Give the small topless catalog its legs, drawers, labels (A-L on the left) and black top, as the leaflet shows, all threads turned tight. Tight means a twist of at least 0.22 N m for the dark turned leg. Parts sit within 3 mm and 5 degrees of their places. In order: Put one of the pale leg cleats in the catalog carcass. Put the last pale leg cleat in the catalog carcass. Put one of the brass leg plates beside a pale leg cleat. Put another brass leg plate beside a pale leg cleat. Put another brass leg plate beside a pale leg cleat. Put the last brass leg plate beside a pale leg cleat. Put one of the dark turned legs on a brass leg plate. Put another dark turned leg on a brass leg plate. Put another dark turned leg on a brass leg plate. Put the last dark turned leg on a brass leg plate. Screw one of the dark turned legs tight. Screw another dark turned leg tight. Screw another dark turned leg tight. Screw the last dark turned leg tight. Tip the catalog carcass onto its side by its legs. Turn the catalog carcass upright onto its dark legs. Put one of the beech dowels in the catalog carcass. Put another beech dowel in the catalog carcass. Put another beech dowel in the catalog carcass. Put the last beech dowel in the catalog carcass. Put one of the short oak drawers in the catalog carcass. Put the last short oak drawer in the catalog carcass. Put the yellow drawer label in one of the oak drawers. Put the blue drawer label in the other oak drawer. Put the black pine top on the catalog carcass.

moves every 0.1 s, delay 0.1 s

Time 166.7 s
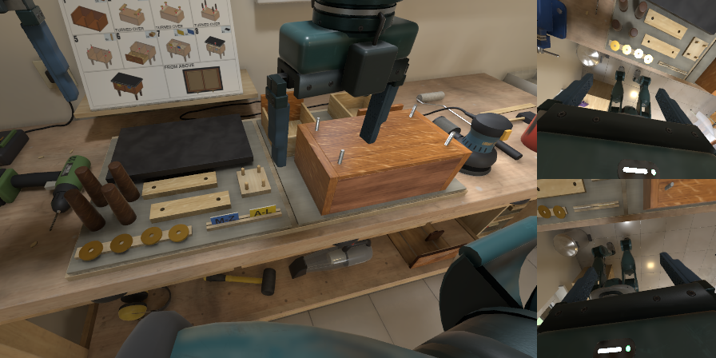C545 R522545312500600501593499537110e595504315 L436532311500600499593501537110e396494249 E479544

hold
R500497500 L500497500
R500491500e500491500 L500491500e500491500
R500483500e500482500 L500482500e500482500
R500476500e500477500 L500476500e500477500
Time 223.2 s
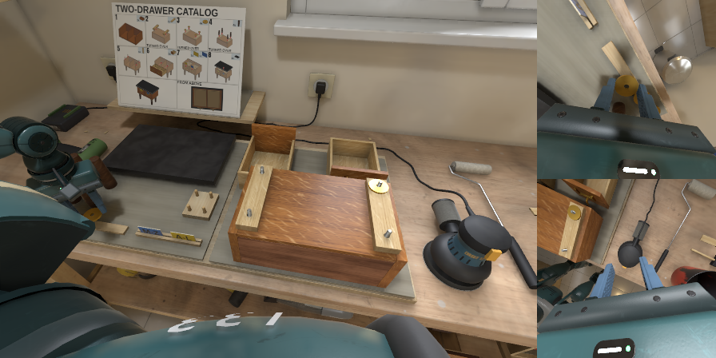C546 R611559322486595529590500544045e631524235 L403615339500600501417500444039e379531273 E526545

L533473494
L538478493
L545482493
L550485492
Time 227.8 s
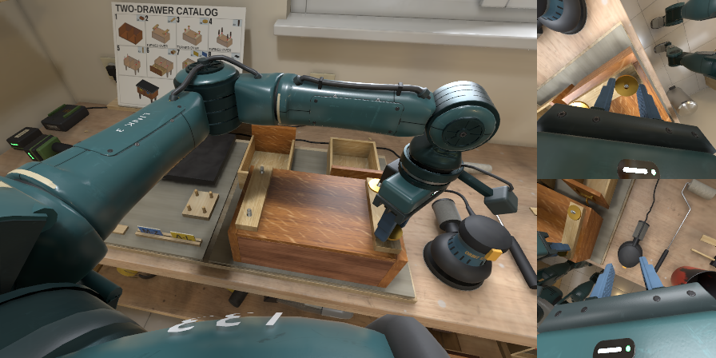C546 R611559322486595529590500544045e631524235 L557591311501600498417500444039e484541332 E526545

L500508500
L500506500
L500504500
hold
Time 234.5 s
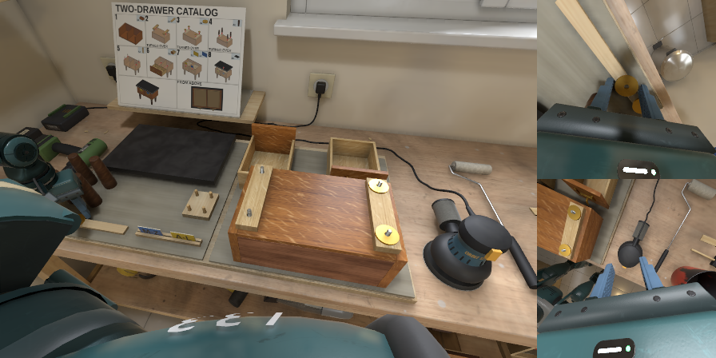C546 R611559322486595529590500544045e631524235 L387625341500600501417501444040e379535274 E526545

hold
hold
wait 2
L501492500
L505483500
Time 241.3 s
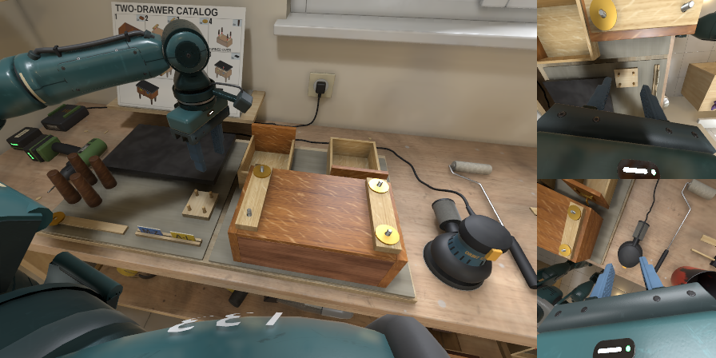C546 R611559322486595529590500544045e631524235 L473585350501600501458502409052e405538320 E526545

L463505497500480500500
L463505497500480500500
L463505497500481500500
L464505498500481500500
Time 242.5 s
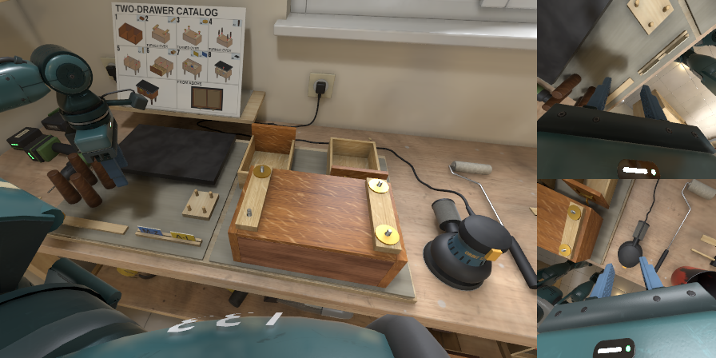C546 R611559322486595529590500544045e631524235 L425592346501600501542501409052e382537285 E526545

L463505497500481501500e494499479
L463505497500480501500e495499481
L463505497500480500500e496500482
L464505498500481500500
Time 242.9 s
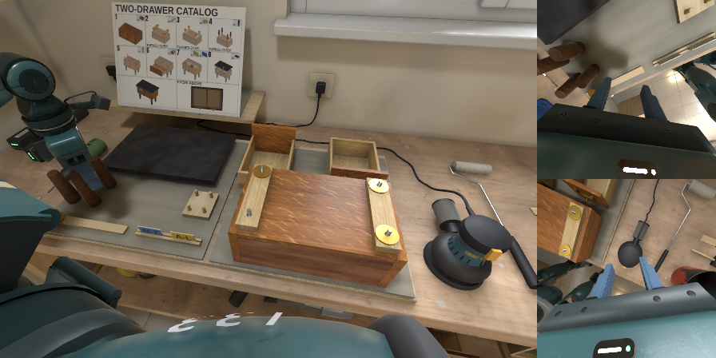C546 R610559322486595529590500544045e631524235 L409594345500600501566501425052e380537276 E526545

L464505497500481500500
L463506497500481500500
L463509497500480500500
L463512498500480501500
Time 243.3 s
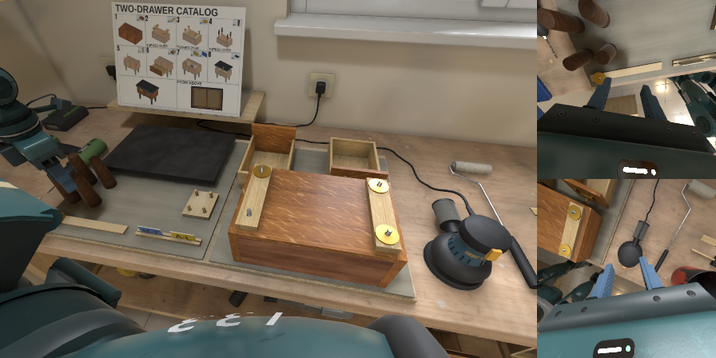C546 R611559322486595529590500544045e631524235 L393596344500600501585500447052e379536270 E526545

L464517498500481501500
L466522498500482500500
L472527498500485500500
L479530498500489500500e500505503
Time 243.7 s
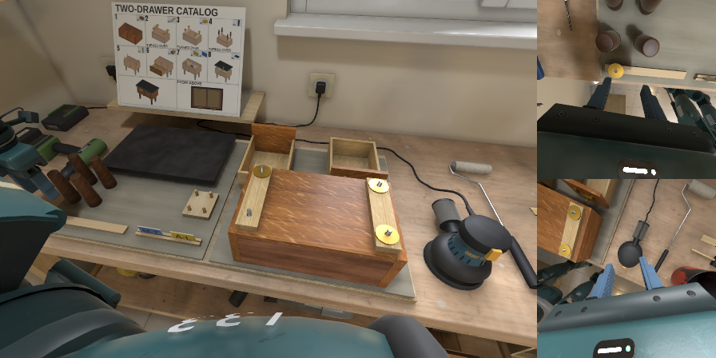C546 R611559322486595529590500544045e631524235 L380603343500600501595500470052e378535268 E526545

L487532499500493501500
L493532500
L497523500500499500500
L499512500
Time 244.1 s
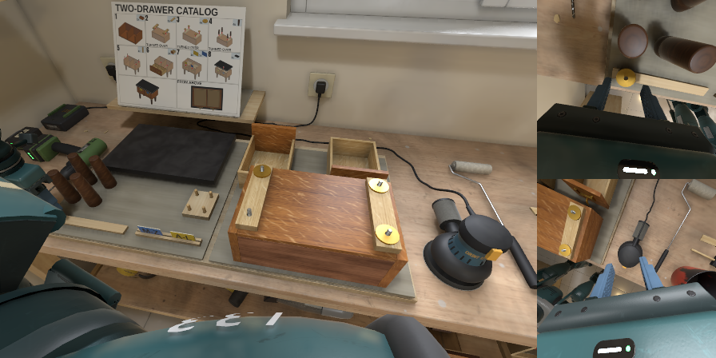C546 R611559322486595529590500544045e631524235 L373618342500600500598500481052e379537271 E526545

L500504500
L501502500
hold
hold
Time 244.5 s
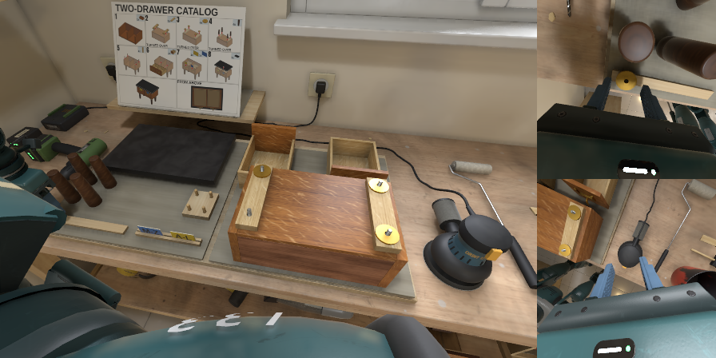C546 R611559322486595529590500544045e631524235 L373620342500600500598500481052e379537272 E526545

hold
L500506500
L500512500
L500513500
L500510499
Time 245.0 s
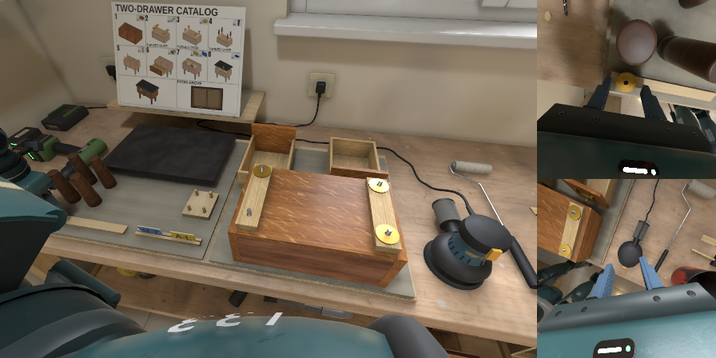C546 R611559322486595529590500544045e631524235 L374622343500600500598500481052e379537274 E526545

L500506499
hold
hold
L500499501501500500460
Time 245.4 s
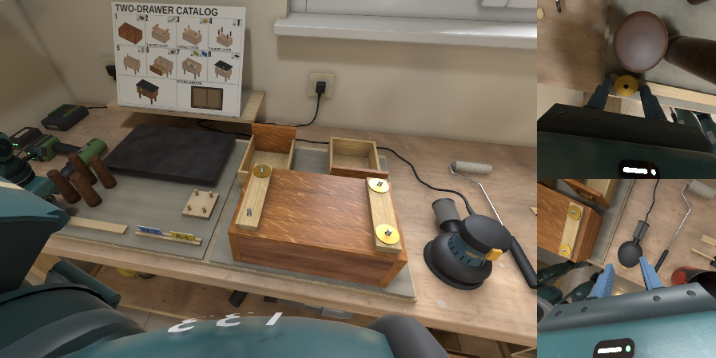C546 R611559322486595529590500544045e631524235 L374625342500600500598500481052e379537275 E526545

L500500501501500500460
L500500500500500500460
L500500500500500500460
L500500500500500500490
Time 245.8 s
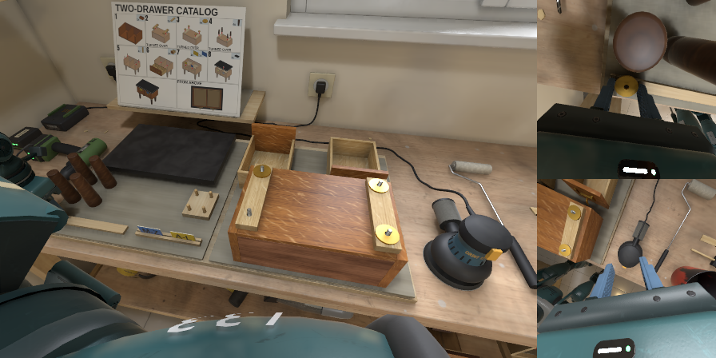C546 R611559322486595529590500544045e631524235 L374625342500600501598500481039e379537274 E526545

L500500500500500500490
L500500500500500500490
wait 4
L501492500
L504483499
L515477496
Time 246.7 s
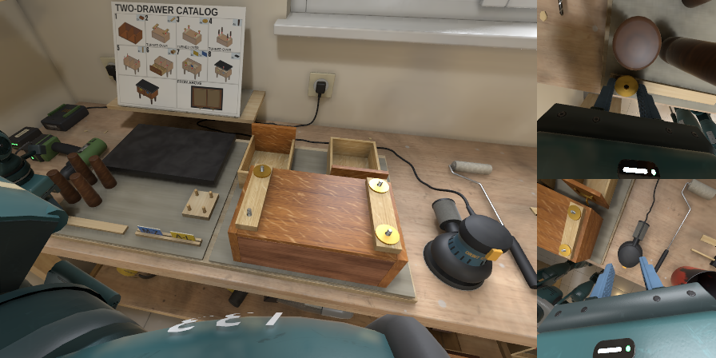C546 R611559322486595529590500544045e631524235 L374623342500600501598500481039e379537274 E526545

L529476495e498498487
L541478494e499498490
L548482493e499498492
L551485491499500500500e500498498
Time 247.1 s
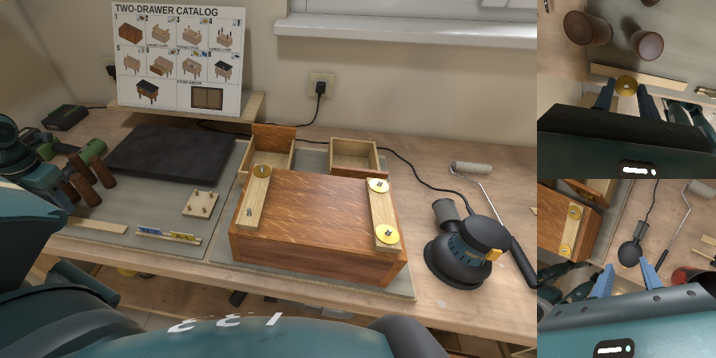C546 R611559322486595529590500544045e631524235 L387613340500600501598501481039e378536269 E526545

L552485492e500501502
L553485491
L552484492
L552485492
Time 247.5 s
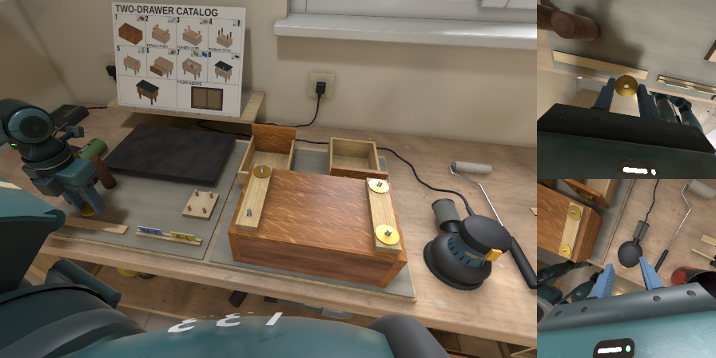C546 R611559322486595529590500544045e631524235 L407608337500600501598501481039e378536269 E526545

L552485492
L552485491
L552485491
L552485492
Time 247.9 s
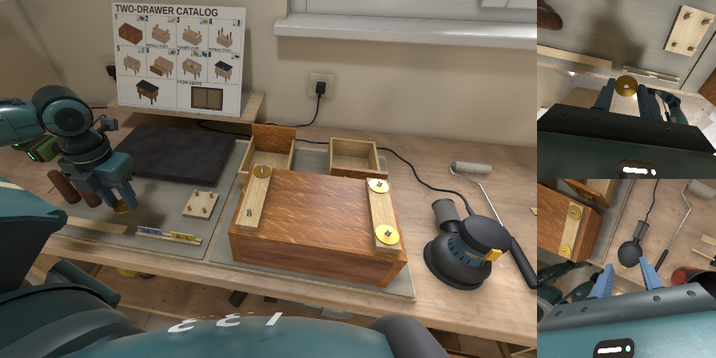C546 R611559322486595528590500544045e631524235 L432601333500600501598500481039e380536277 E526545

L552484492
L552484492
L552485492
L552485492
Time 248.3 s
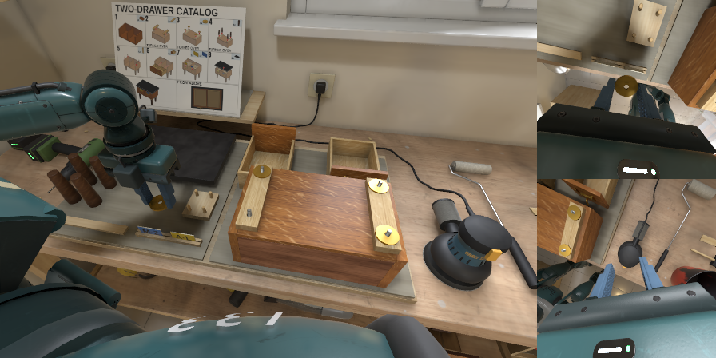C546 R611559322486595529590500544045e631524235 L454594329500600501598500481039e385538293 E526545

L552485492e534499549
Re500498499 L552484492e540495547
L552485492
L550486492
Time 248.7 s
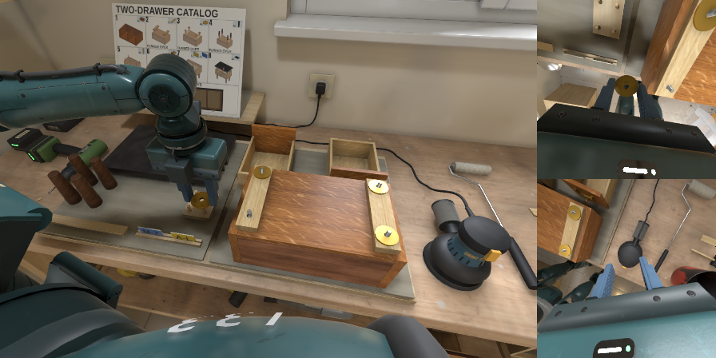C546 R611559322486595529590500544045e632524234 L474589326501600500598500481039e399538314 E526545

L547489492
L536501494500500500500
L523511496
L511513498
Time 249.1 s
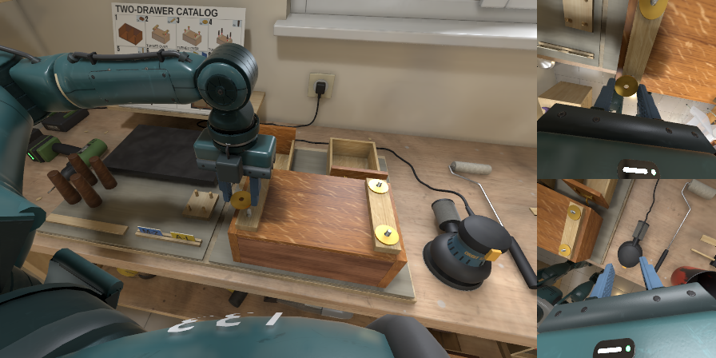C546 R610559322486595529590500544045e631524235 L494586323500600500598500481039e418537328 E526545

L503509500
hold
L500502500
L500501500
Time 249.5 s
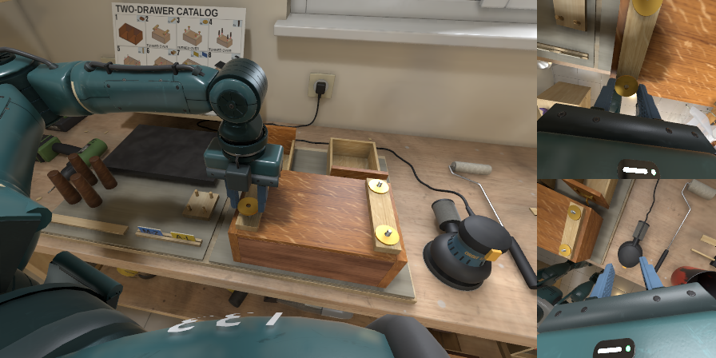C546 R611559322486595529590500544045e631524234 L496589323501600500598499481039e421538330 E526545

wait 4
L500501500
L500503500
L500505500499499500500
L500505500
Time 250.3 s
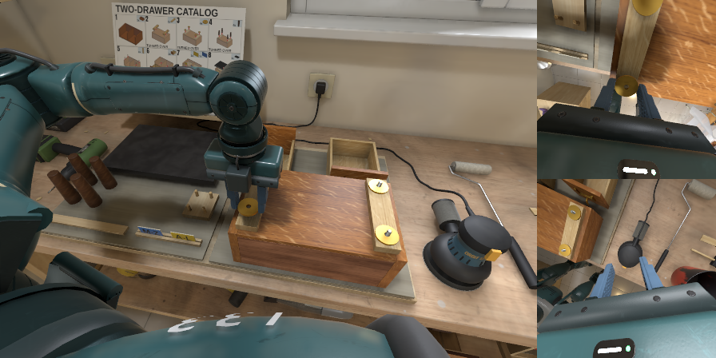C546 R611559322486595529590500544045e631524234 L496590323501600500598499481039e421539330 E526545

L500506500500500500500
L500507500e499500500
L500507500e500499500
L500507500
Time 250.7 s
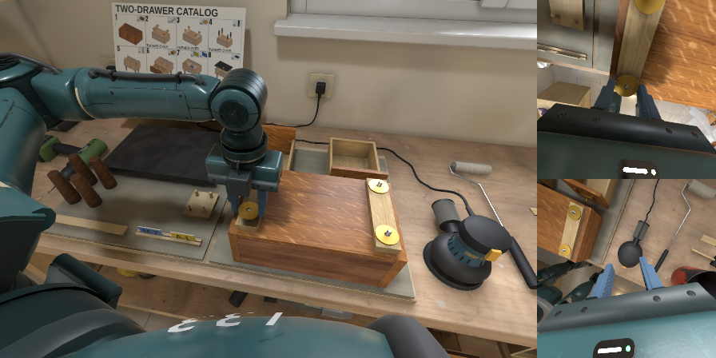C546 R611559322486595529590500544045e631524234 L496592323501600499598499482039e420539330 E526545

L500506500
L500504500
hold
hold
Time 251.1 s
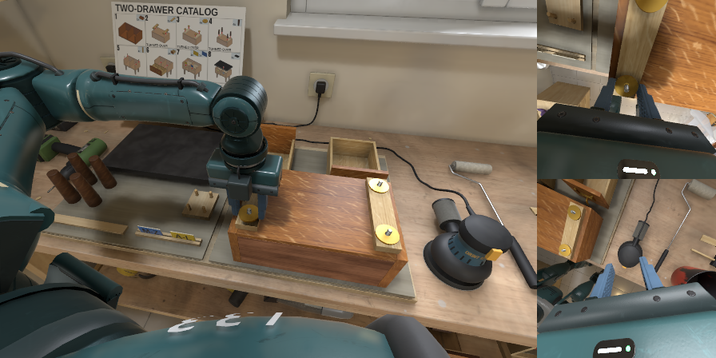C546 R611559322486595529590500544045e631523235 L496594323501600499598499482039e420539330 E526545

L500500500
hold
L500500500500500500513
hold
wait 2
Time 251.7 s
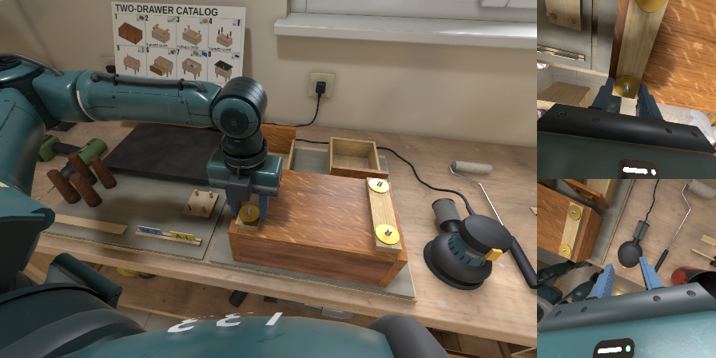C546 R611559322486595529590500544045e631523235 L496595323501600499598499482047e420540330 E526545

L500499500
L500492500
L498483501500500500494
L492477504
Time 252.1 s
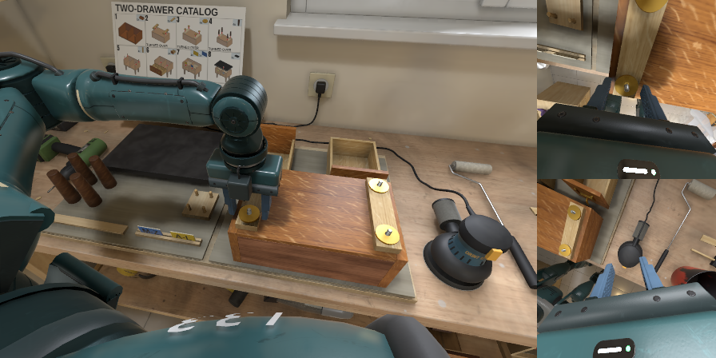C546 R611559322486595529590500544045e631523234 L496593323501600499598499482052e420539330 E526545

L485476507
L475483512
L467491516
L459500520
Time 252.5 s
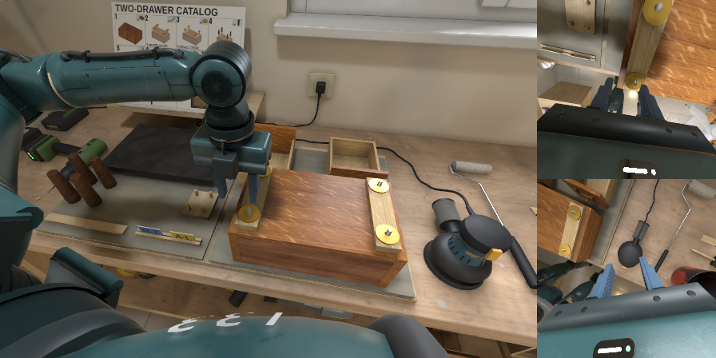C546 R611559322486595529590500544045e631523235 L490584326501600500598499482046e414536326 E526545

L454506522
L451508523
L451508524
L452508524
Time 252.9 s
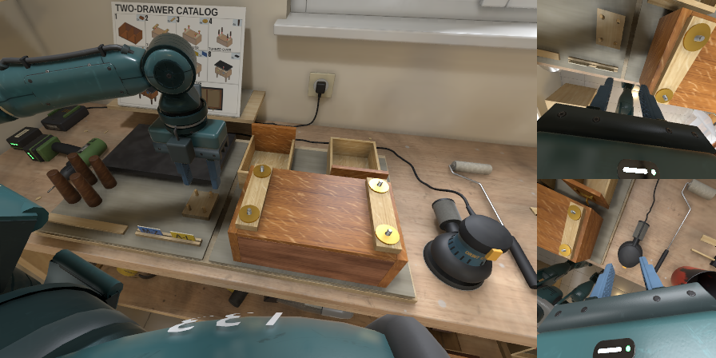C546 R611559322486595529590500544045e631523235 L471586335501600500598499482046e399537313 E526545

L452508524
L452508524
L452508524
L451509523
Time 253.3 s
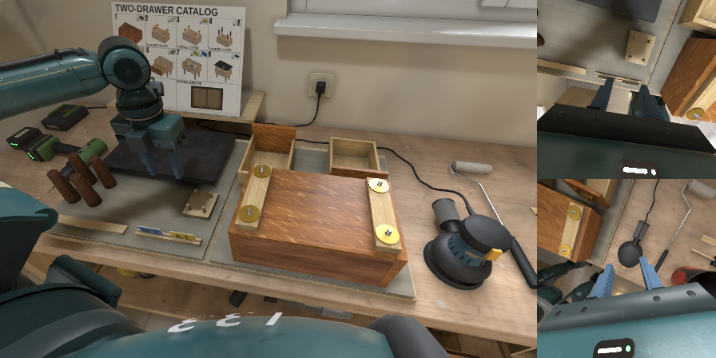C546 R611559322486595529590500544045e631523235 L452589344501600500598499482046e389538301 E526545

L451508524
L452508524501500500500
L452508524
L452509524
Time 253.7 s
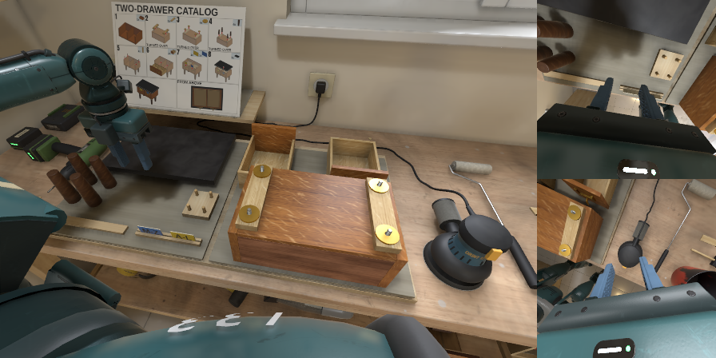C546 R611559322486595529590500544045e631523235 L429593355501600500598499482046e385537294 E526545

L452508524
L452508524
L453508523
L458507521
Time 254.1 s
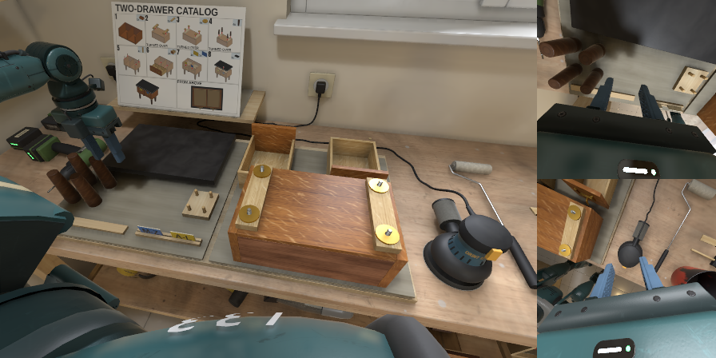C546 R611559322486595529590500544045e631523235 L411596364501600500598499482046e385537294 E526545

L466506517
L479504511
L491502506
L497500502
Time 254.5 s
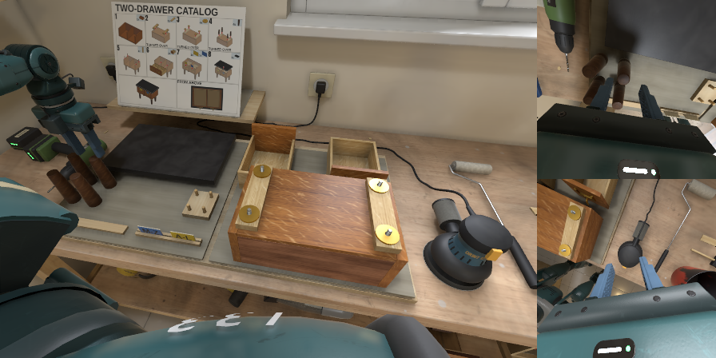C546 R611559322486595529590500544045e631523234 L393599372500600500598500482046e387538297 E526545

L499500501
hold
hold
hold
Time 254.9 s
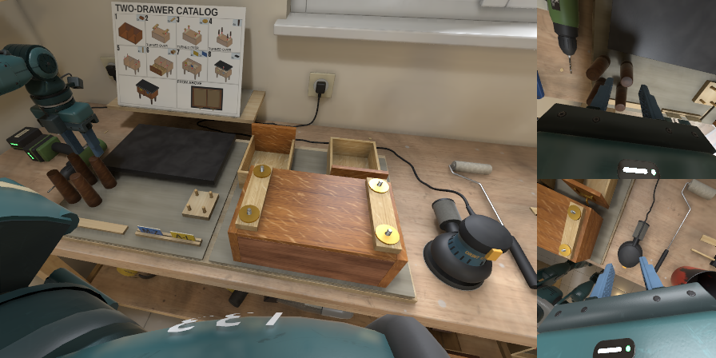C546 R611559322486595529590500544045e631523235 L392599373500600501598500482046e388538298 E526545

L500510500
L500520500
L500526500
L500525501
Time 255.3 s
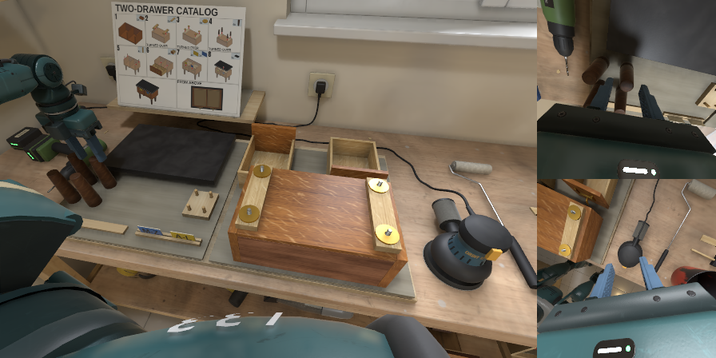C546 R611559322486595529590500544045e631523235 L392604373500600501598500482046e388539298 E526545

L500520500
L500514500
L500507500
hold
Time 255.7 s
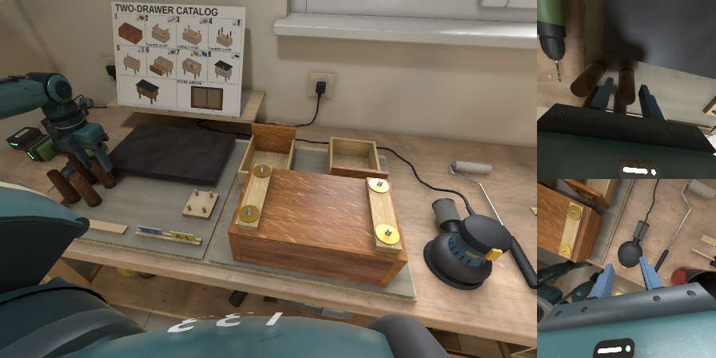C546 R611559322486595529590500544045e631523235 L392612373500600501598500482046e389540300 E526545

hold
L500500500500500500460
L500500500500500500460
L500500500500500500460
L500500500500500500467
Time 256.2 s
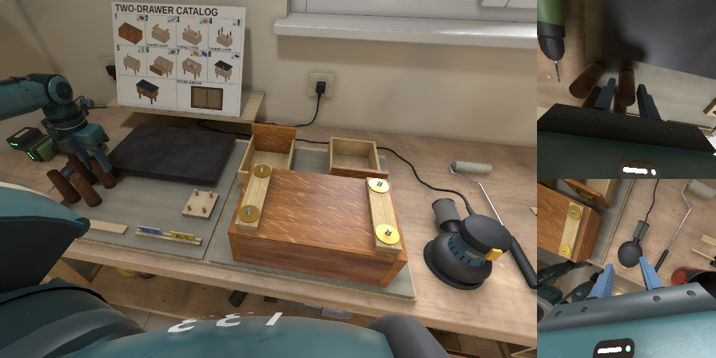C546 R611559322486595529590500544045e631523235 L392612373500600501598500482038e389540300 E526545

hold
hold
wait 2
L500492500
L501482500
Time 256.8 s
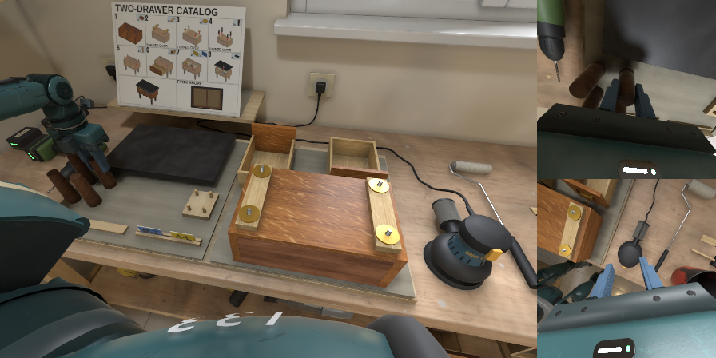C546 R611559322486595529590500544045e631523235 L392613373500600501598500482027e389540300 E526545

L505471499
L511465498
L520467496
L530473494
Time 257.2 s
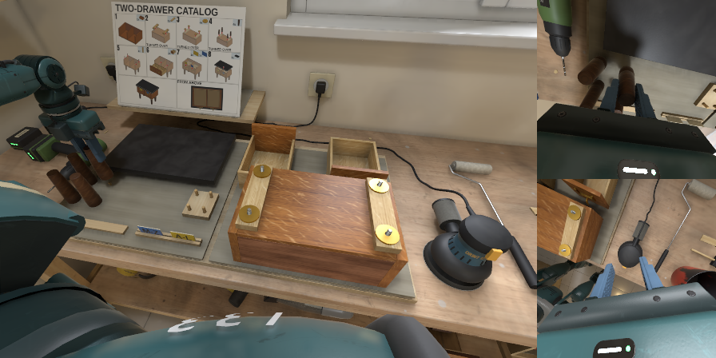C546 R611559322486595529590500544045e631523235 L395602373500600501598500482027e388538298 E526545

L540479492
L547483491
L551486491
L552487490
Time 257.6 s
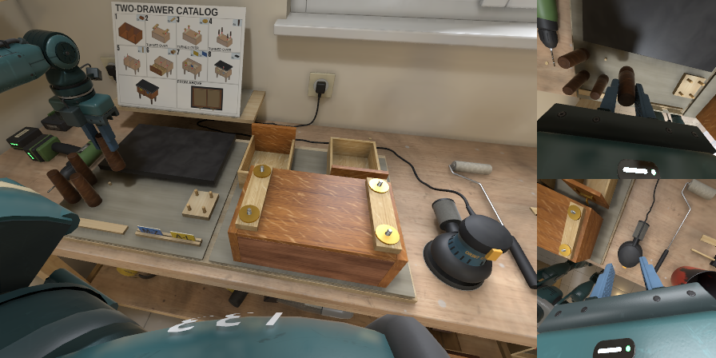C546 R611559322486595529590500544045e631523235 L411592370500600501598500482027e387538298 E526545

L553487490
L553487490
L553487490
Re500500500 L553487490e516499522
